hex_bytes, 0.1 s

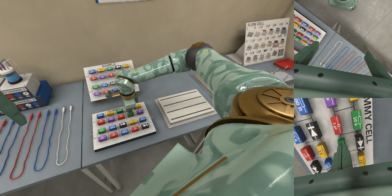R -88 534 414, 0 100 0, -32 0 95, 0. L -266 182 86, 0 100 0, -72 0 -69, 110. Base. Head -44 46. Camera 596, 0 72 69, 100 0 0

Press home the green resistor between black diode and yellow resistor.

800800800800800800CBB800800800800800800000800800800800800
